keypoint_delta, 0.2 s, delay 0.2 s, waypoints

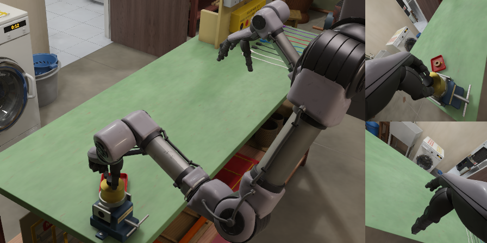R 221 700 1446, 0 100 0, -78 0 63, 96, tips 15 -12 123, 26 105 124, 5 106 125, -16 106 122, -40 102 103. L -131 817 956, 1 100 -1, 33 -1 -94, 33, tips 15 -23 124, 23 -71 126, 5 -71 126, -11 -40 66, -27 -37 59. Base. Camera 987, 4 55 84, 100 -6 0

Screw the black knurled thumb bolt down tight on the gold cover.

R500500500500500501500500501 L500500499527501536471499470t500500500i500499500r500500499l500500501 B500500500
